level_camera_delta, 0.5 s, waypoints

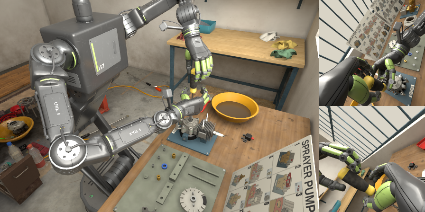R 133 439 690, 18 0 98, 98 0 -18, 46, tips 15 16 124, 23 77 125, 6 77 125, -10 41 63, -21 39 57. L 122 371 691, 0 100 -1, -38 1 93, 47, tips 15 -15 124, 22 -76 125, 4 -78 125, -12 -78 122, -28 -80 109. Base. Camera 1476, -1 60 80, 100 2 0

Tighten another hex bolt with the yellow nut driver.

R502500500500463500499t501500500i500500500m500500500r500500502l500500502 L500500500500484500499t500500500i500500500m500500500r500500500l500500500 B500500500
